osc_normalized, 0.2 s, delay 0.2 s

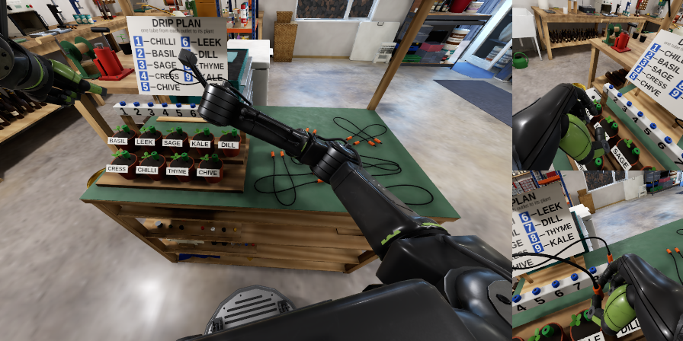R 614 17 225, 60 50 -63, 67 -75 4, 2, tips 18 34 106, 18 57 108, 7 45 62, -10 43 56, -22 42 51. L 563 256 323, 58 -40 -71, -57 -82 0, 11, tips 17 -29 106, 17 -66 108, 7 -43 74, -10 -41 66, -21 -39 59. Base. Camera 100 -15 493, 65 -14 -74, -21 -98 0

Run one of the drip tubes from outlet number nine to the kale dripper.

[0.019, 0.022, -0.098, 0.000, 0.000, 0.000, 1.00, 0.000, 0.000, 0.000, 0.000, 0.000, 0.000, 0.000, 0.000, 0.000, 0.000, 0.000, 0.000, 0.000, 0.000, 0.000, 0.001, -0.002, 0.000, 0.000, 0.000, 0.000, 0.77, 0.000, 0.000, 0.000, 0.000, 0.000, 0.000, 0.000, 0.000, 0.000, 0.000, 0.000, 0.000, 0.000, 0.000, 0.000, 0.000, 0.000, 0.000]
